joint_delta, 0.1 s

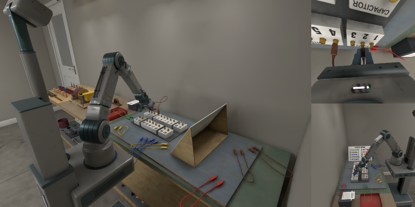R joints -27 36 -9 109 -2 -6 10, 656 195 90, 64 15 -76, -24 97 -1, 12. Torso joints 489. Base. Camera -260 -674 629, 69 62 -36, 65 -75 -4

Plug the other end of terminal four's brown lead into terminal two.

R503519503494500496501488 B500500500
